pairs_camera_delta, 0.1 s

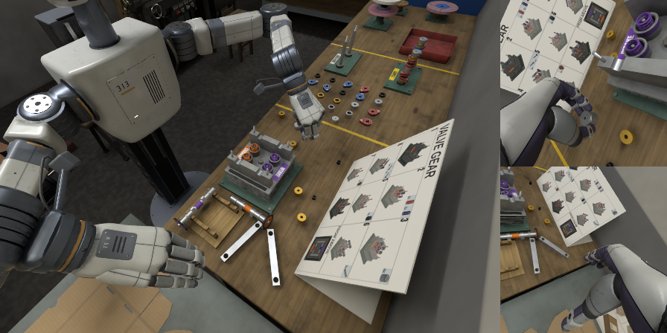R -145 157 400, 6 59 80, 100 -8 -1, 96, tips 15 -12 123, 21 106 124, 4 106 125, -13 107 122, -28 104 102. L 175 -105 755, 24 52 82, -39 -72 57, 20, tips 15 -29 125, 24 -63 126, 6 -64 126, -10 -40 61, -21 -39 54. Camera 657, -6 -59 -80

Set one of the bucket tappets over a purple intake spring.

R: position x=+0 y=+0 z=+0 thumb thumb_x=+0 thumb_y=+0 thumb_z=+0 index index_x=+0 index_y=+0 index_z=+0 ring ring_x=+0 ring_y=+0 ring_z=+0 little little_x=+0 little_y=+0 little_z=+0 | L: position x=-18 y=-18 z=-47 rotation rx=+0.1 ry=-0.1 rz=+0.0 grip=-15 thumb thumb_x=+1 thumb_y=-9 thumb_z=-2 index index_x=-1 index_y=+6 index_z=-2 middle middle_x=+0 middle_y=+4 middle_z=-1 ring ring_x=+0 ring_y=+0 ring_z=-2 little little_x=+0 little_y=-1 little_z=-1
